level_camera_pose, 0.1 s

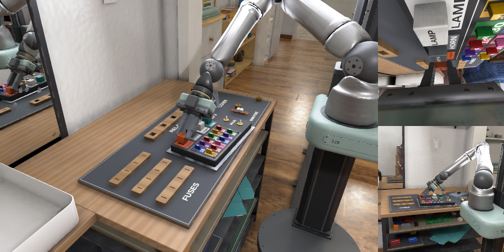R -15 454 752, -39 69 -60, 84 1 -54, 24. Base. Camera 521, 0 49 87, 100 0 0
R496613438461569440584501446024 B500500500

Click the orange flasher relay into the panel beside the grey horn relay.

R496617438461571441584500446000
